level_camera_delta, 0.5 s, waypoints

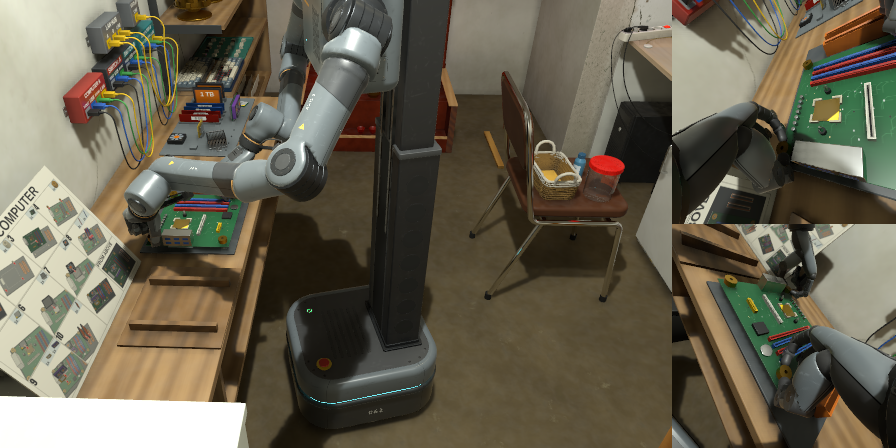R -271 843 1257, -1 100 0, -88 -1 -48, 6, tips 16 31 107, 25 63 109, 6 44 67, -13 41 59. L -448 842 1068, 0 100 -1, 62 0 -78, 5, tips 17 -31 107, 25 -63 109, 6 -44 66, -13 -41 59. Base. Camera 872, 0 60 80, 100 0 0

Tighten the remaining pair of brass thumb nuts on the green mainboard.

R502500501500595500501t500499500m500501499r500500499 L499500503500594500501t500501500i500500500m500499499r500500499
